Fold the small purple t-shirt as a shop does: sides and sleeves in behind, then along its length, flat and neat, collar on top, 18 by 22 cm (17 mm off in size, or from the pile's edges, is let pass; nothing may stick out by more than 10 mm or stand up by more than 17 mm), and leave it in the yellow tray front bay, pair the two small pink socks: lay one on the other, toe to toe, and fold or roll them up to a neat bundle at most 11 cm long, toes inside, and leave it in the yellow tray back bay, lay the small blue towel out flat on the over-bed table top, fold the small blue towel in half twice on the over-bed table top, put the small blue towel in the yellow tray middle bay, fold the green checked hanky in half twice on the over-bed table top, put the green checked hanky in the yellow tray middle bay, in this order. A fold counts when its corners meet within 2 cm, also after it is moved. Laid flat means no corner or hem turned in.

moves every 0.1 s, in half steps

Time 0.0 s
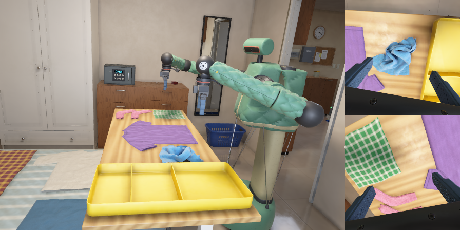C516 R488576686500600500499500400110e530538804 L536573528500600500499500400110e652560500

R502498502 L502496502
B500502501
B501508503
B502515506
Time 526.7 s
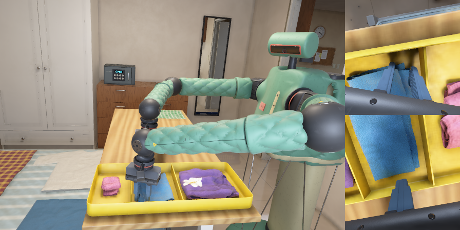C516 R479617477502599489401500484000e503556607 L480632429499600497403500523029e591536381

L502500504500508500500
L502504504500514500500
L502506504500510500500
L502506502
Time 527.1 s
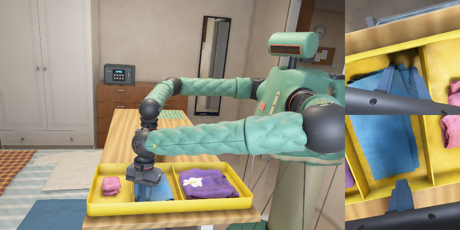C516 R479617477502599490401500484000e503556607 L480634429499600497404500529029e590537381

L502506502
L502504502
L502502502
hold
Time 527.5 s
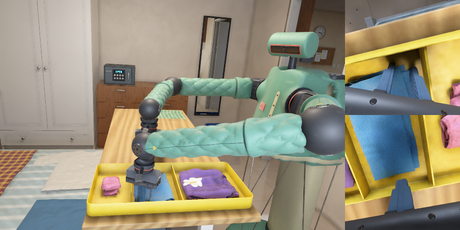C516 R479617477502599490401500484000e503556607 L480635429499600497404500529029e590538381

L502500504
hold
L502500502
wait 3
L502500502500504500497
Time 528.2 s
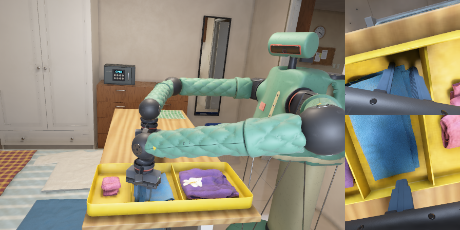C516 R479617477502599489401500484000e503556607 L480635429499600497404500530029e590538381

L504500501500506500500
L504500503500510500500
L504500503498514500497
L504500503498516500500
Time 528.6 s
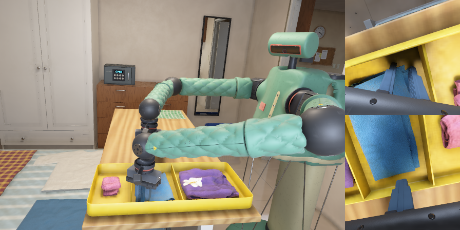C516 R479617476502599490401500484000e503556607 L480635429499600497407500538024e590538381

L506500503500518500497e485506508
L506500501500516500500
L504500501500512500497
hold
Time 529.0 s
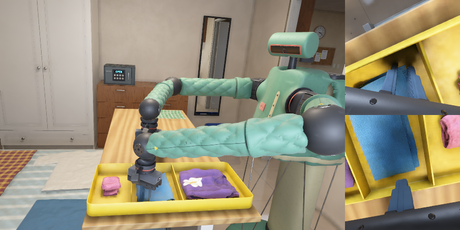C516 R479617477502599489401500484000e503556607 L481635429499600497412500547019e591538381

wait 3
L502496502
L502492502
L502486504500498500503
L502480504502494500500
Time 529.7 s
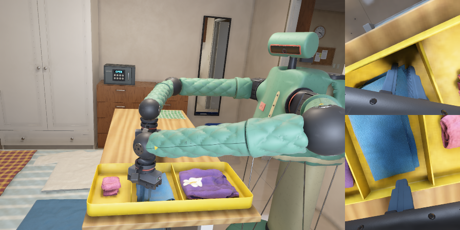C516 R479617476502599490401500484000e503556607 L481634429499600498411500546019e591538381

L501474506504484500500
L499472508504474498497
L497474510506466497500e477498513
L498478514505464495500
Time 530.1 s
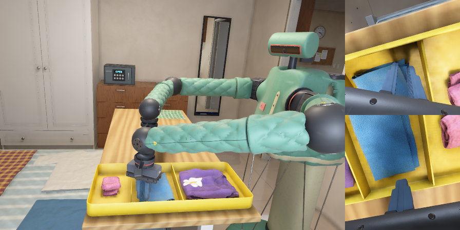C516 R479617477501599489401500484000e503556607 L480630431500600501404500530018e591536381

L500484514503464496500
L500488512503464496500
L499492510505464495500
L499496508503464496500e477504513
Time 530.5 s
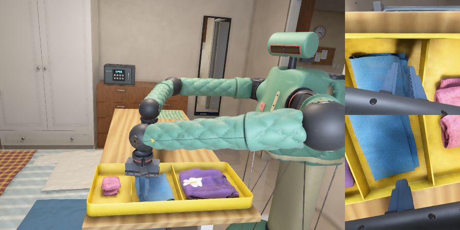C516 R479617477502599489401500484000e503556607 L480627433503600505400503503018e590536382

L501498508501468496503e477502513
L501496508500476496500e477504513
L503498506500486498500
hold
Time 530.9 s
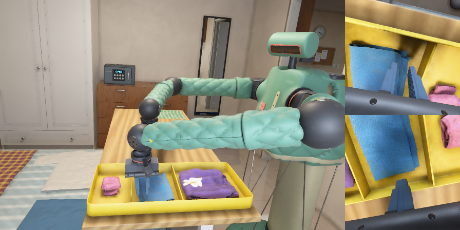C516 R479617477502599489401500484000e503556607 L479628434505600506401506484021e589535382

hold
hold
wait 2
L502502502500500498497
L504508501500500496500
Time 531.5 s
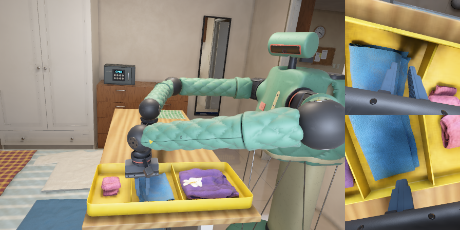C516 R479617477501599489401500484000e503556607 L480629434506600506402507484019e589535383

L504514501
L502516502500500500497
L502514502
L502510502
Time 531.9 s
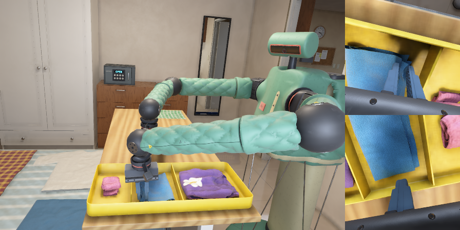C516 R479617476502599490401500484000e503556607 L480633434506600507402507484015e588537383

L502508502
L500506502
L500504502
L502502502
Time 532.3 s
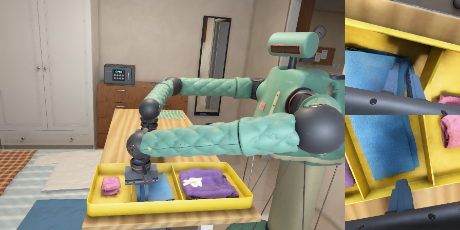C516 R479617477502599489401500484000e503556607 L480635434506600507402507484015e587538383

L502500502
hold
L502498502
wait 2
L502498502500500500497
hold
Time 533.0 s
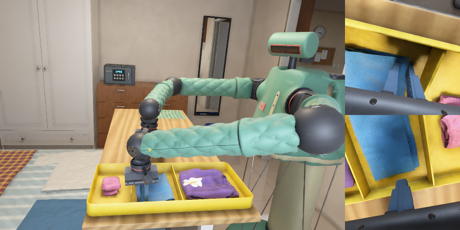C516 R479617477502599489401500484000e503556607 L480635434506600507402507484015e587539383

hold
L502498502500500500497
hold
L500498502500500500497
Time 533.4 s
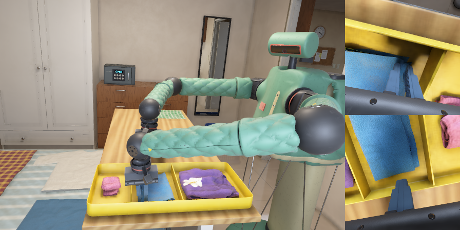C516 R479617477502599489401500484000e503556607 L480635434507600507402508484007e587539383

hold
L502498504500500500497
hold
L502498502500500500506
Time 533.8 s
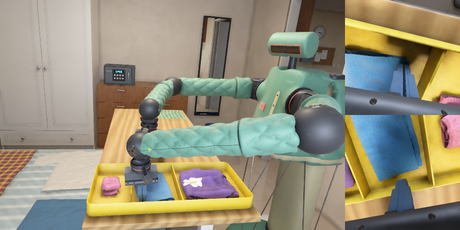C516 R479617476502599489401500484000e503556607 L480635434507600507402508484002e587539383

hold
hold
L502498502498500500497
hold
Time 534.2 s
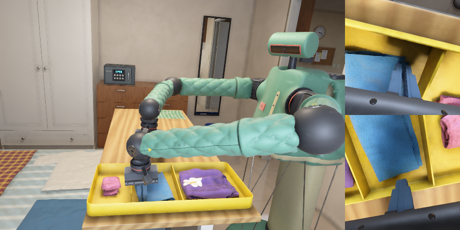C516 R479617477502599490401500484000e503556607 L480635434507600506402508484002e587539383

hold
L502498504500500500506
hold
hold
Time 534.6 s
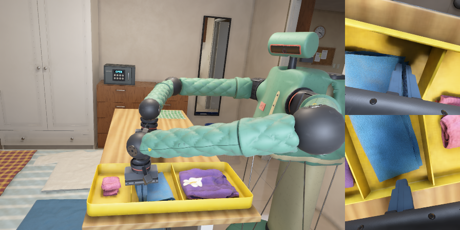C516 R479617477502599490401500484000e503556607 L480635434507600506402508484005e587539383

hold
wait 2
L502496502e483502510
L502492502
L502488502
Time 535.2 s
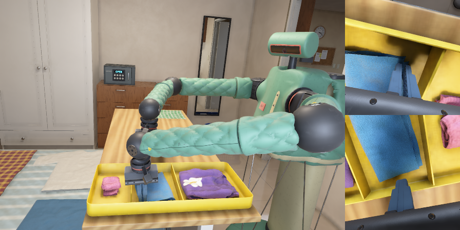C516 R479617476502599490401500484000e503556607 L480635434507600506402508484005e587538383

L502484502
L502476502498500502500
L504468503495500505500
L511464507495500505500
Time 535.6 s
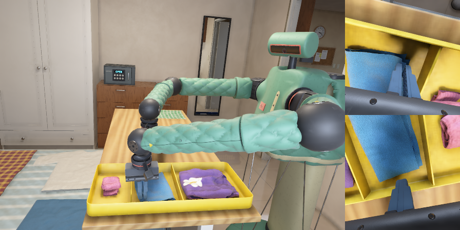C516 R479617476502599490401500484000e503556607 L480631434505600505401506484005e589536383

L513464510495500505500
L515470508495502505500
L517476508495500505500e500490502
L517482508497500504500
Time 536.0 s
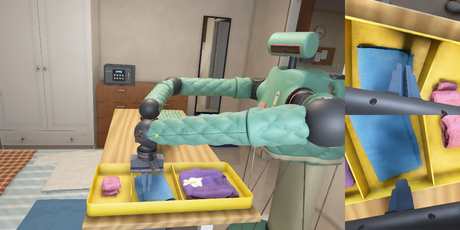C516 R479617477502599489401500484000e503556607 L483625435501600501401502484005e592533381

L513488506
R502496502 L509490505500500502500
hold
hold
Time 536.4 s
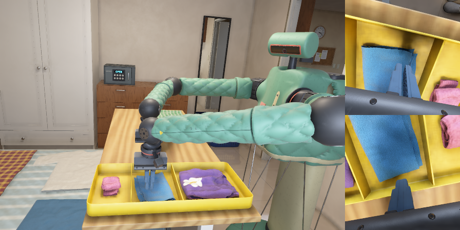C516 R479617476502599490401500484000e503556607 L485623436500600501401500484005e594532380

hold
L498504500500500498508
L494510497500500496500
L489516493501500494500
